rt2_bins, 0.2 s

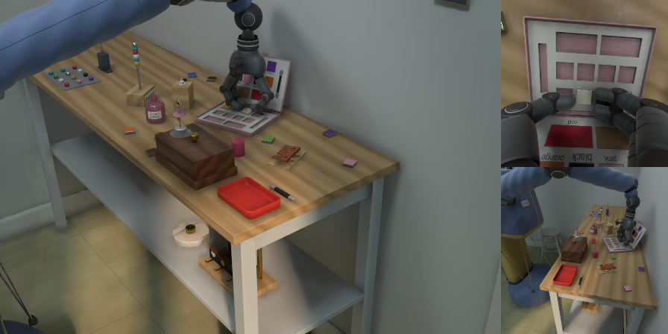R 905 -138 19, -7 -2 -100, -35 93 1, 26, tips 0 -25 159, 15 23 161, -15 23 160. Base. Camera 12 -1457 717, 49 72 -49, 82 -58 -3

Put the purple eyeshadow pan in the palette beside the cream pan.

0 129 125 136 128 123 126 205 128 128 128 128 128 127 128 128 128 128 128 128
